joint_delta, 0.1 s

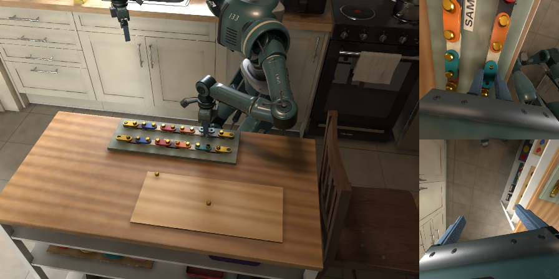R joints 112 33 -99 79 -73 97 -135, 525 -185 269, 0 0 -100, 0 100 0, 110. L joints 36 74 -49 133 -108 91 26, 313 292 54, 0 1 -100, -47 -88 -1, 25. Torso joints 385. Base. Camera 639 1299 1043, -23 -67 -71, -95 32 0

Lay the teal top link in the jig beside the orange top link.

L491498494495488490498475 B500500500
